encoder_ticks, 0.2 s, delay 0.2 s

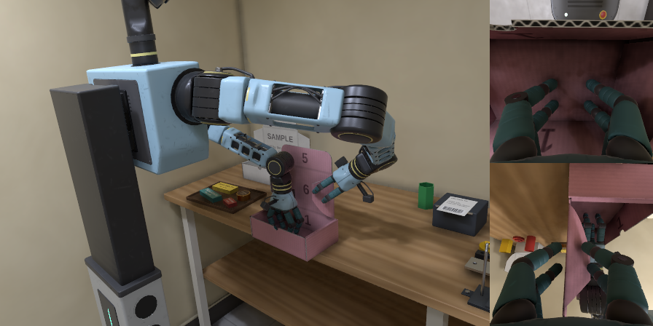R joints 76 63 -109 88 -35 50 -12, 454 -202 956, 0 77 -64, -100 -3 -3, 27, tips 19 -21 131, 19 22 131, -19 32 131, -19 -22 131. L joints 60 -5 -103 63 66 -68 -14, 393 -82 818, 1 0 -100, 0 100 0, 40, tips 19 28 131, 19 -27 131, -19 -28 132, -19 28 131. Torso joints 811. Base. Camera -396 -862 1410, 61 73 -31, 74 -66 -10
2916,2763,813,3053,1650,2622,1914,27,19,-21,131,19,22,131,-19,32,131,-19,-22,131,2730,1992,875,2770,2797,1270,1893,40,19,28,131,19,-27,131,-19,-28,132,-19,28,131,811,0,0,2048

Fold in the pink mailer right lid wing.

2917,2756,814,3048,1651,2620,1919,11,19,-12,131,19,14,131,-19,33,131,-19,-14,131,2719,1987,866,2755,2787,1284,1891,41,18,27,132,19,-30,132,-19,-28,131,-19,27,131,810,0,0,2048
